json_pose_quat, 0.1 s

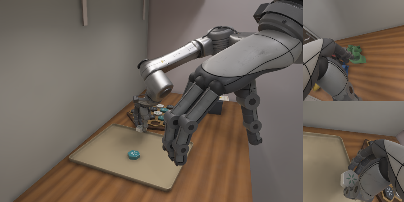R 527 -610 58, 0 0 -100, 10 -100 0, 37, tips 14 24 135, 26 78 136, 7 77 135, -10 45 62. L 614 5 351, 0 0 -100, -100 0 0, 104, tips 9 10 133, 25 -112 135, 6 -113 135, -11 -113 131. Base. Camera 793 254 514, -31 -88 -36, -95 32 4
{"right": {"position": [0.527, -0.610, 0.058], "rotation": [0.001, 0.999, 0.050, 0.000], "gripper": 0.037, "thumb": [0.014, 0.024, 0.135], "index": [0.026, 0.078, 0.136], "middle": [0.007, 0.077, 0.135], "ring": [-0.010, 0.045, 0.062]}, "left": {"position": [0.614, 0.005, 0.351], "rotation": [0.001, 0.707, -0.707, -0.002], "gripper": 0.104, "thumb": [0.009, 0.010, 0.133], "index": [0.025, -0.112, 0.135], "middle": [0.006, -0.113, 0.135], "ring": [-0.011, -0.113, 0.131]}, "base": [0.000, 0.000, 0.000]}

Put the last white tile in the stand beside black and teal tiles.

{"right": {"position": [0.492, -0.645, 0.058], "rotation": [-0.001, 0.998, 0.065, -0.001], "gripper": 0.022, "thumb": [0.014, 0.033, 0.133], "index": [0.025, 0.073, 0.135], "middle": [0.007, 0.074, 0.135]}, "left": {"position": [0.613, 0.005, 0.351]}}
